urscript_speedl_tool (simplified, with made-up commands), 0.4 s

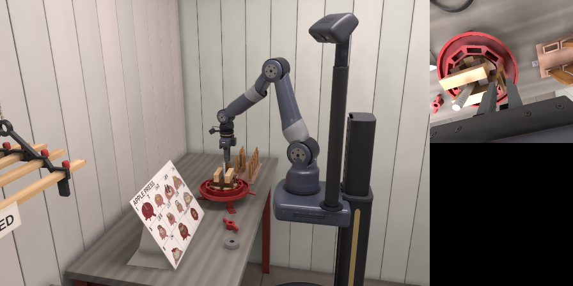R 39 632 1688, 0 100 0, 28 0 96, 20. Base. Camera 817, -1 31 95, 100 3 0

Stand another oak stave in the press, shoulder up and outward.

speedl(in_tool([-0.042, 0.098, -0.021, 0.00, 0.01, 0.87]), a=5)
rq_move(209)
set_base([0.000, 0.000, 0.000])
